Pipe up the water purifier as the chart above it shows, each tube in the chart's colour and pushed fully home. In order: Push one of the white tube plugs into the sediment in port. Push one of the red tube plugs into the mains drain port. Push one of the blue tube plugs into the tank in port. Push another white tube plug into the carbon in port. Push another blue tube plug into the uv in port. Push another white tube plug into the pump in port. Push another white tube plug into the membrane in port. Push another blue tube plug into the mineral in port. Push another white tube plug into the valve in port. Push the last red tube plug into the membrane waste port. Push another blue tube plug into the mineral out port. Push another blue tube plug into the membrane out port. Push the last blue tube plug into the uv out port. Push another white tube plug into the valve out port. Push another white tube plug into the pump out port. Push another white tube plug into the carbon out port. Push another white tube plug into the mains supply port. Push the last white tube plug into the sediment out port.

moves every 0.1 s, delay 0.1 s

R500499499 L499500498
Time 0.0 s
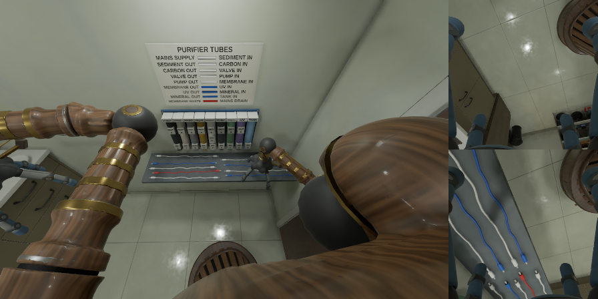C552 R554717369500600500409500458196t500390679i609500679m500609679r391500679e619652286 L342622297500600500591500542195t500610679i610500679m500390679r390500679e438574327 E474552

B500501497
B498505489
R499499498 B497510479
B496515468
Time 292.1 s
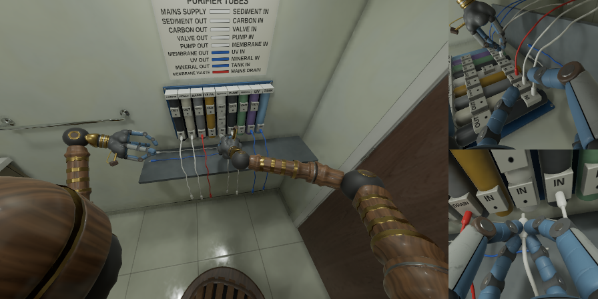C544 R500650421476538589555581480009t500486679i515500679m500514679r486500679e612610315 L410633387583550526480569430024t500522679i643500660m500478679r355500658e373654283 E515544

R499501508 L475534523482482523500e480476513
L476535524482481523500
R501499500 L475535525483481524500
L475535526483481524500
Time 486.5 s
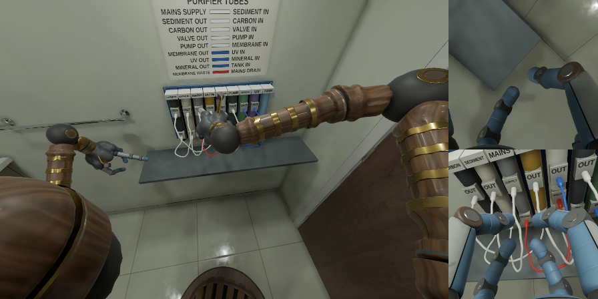C544 R487597387477541588556580477040t500470679i530500679m500529679r470500679e600538323 L367655379522594528506527404024t500522679i646500658m500478679r354500657e364647274 E515544

R556513477
R561514487
R564514496
R565514500
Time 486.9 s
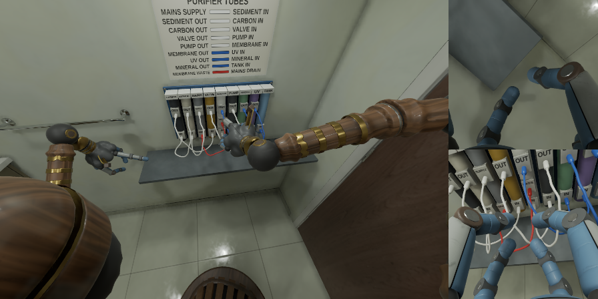C544 R512603378477541588556580477040t500470679i530500679m500529679r470500679e623539311 L367655379522594528506527404024t500522679i646500658m500478679r354500657e364647274 E515544

R565514501
R565513502
R565513502
R565514502
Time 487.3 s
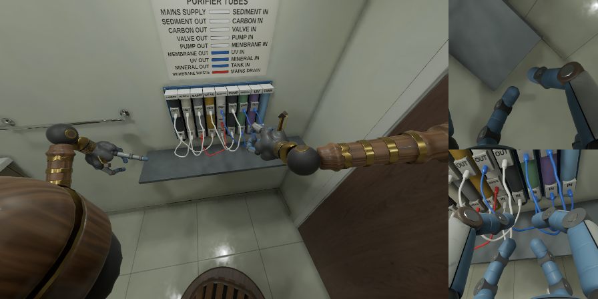C544 R540609379477541588556580477040t500470679i530500679m500529679r470500679e646542289 L367655379522594528506527404024t500522679i646500658m500478679r354500657e364647274 E515544

R565514502
R565513502
R564513501
R557511501
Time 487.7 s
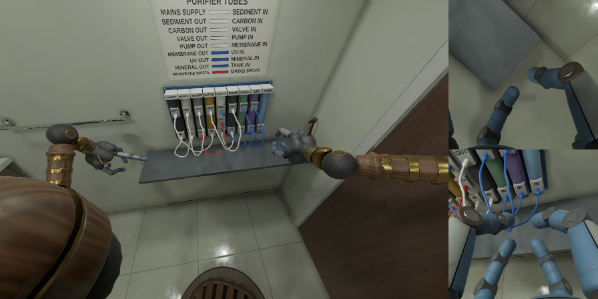C544 R569615380477541588556580477040t500470679i530500679m500529679r470500679e661545264 L367655380522594528506527404024t500522679i646500658m500478679r354500657e363647274 E515544

R547509501
R534506501
R522504500
R511502500
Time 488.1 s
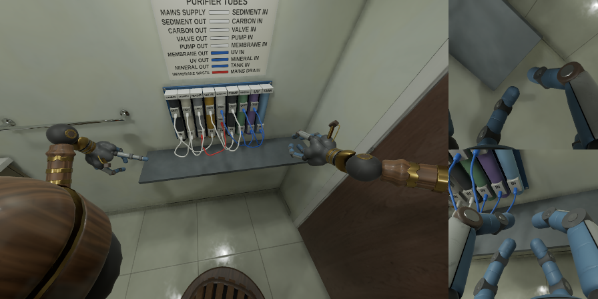C544 R588620381477541588556580477040t500470679i530500679m500529679r470500679e667547247 L367655380522594528506527404024t500522679i646500658m500478679r354500657e363647275 E515544

hold
hold
hold
hold
